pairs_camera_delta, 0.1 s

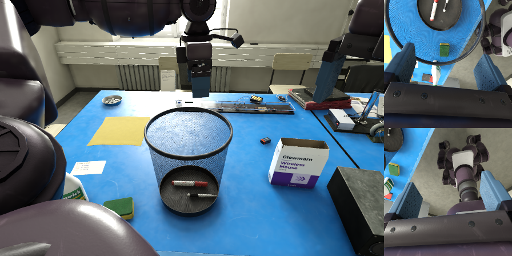R 204 -27 235, 0 82 57, 67 42 -61, 94. L 14 -110 524, 3 84 54, 11 53 -84, 94. Camera 639, 0 -82 -57

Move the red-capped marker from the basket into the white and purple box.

R: position x=+0 y=+0 z=+0 | L: position x=+1 y=+2 z=+5 rotation rx=+0.5 ry=+1.6 rz=+1.1
